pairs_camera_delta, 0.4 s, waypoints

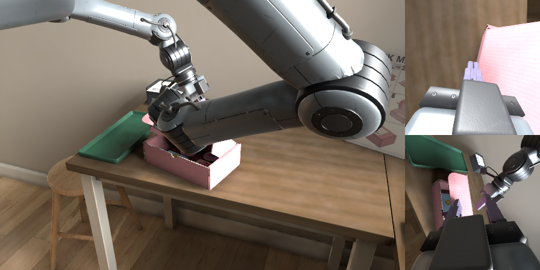R -84 -62 893, -10 -7 99, 30 -95 -4, 56. L 15 -47 1050, 46 86 23, -53 47 -71, 1. Base. Camera 1289, -1 -88 -48

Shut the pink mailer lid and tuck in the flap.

R: position x=-2 y=+24 z=+8 rotation rx=-2.1 ry=-0.8 rz=+1.5 grip=+1 | L: position x=+2 y=+38 z=+18 rotation rx=+0.7 ry=+1.9 rz=-1.8 grip=+5 | base forward=+0 left=+0 turn_left=+0.0
